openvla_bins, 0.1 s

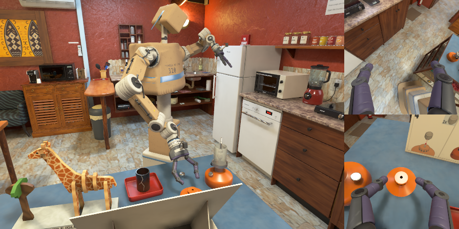R 73 273 889, 38 84 -40, -86 16 -48, 62, tips 0 -39 146, 0 39 146. L 409 -364 1528, 50 84 -21, -51 10 -85, 126, tips 0 75 146, 0 -74 147. Base. Camera 614, 0 -95 -32

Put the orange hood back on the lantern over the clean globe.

128 129 128 128 128 128 125 128 128 128 128 128 128 128 128 128 128 128 128 255 128 128 128 128 128 128 128 128 128
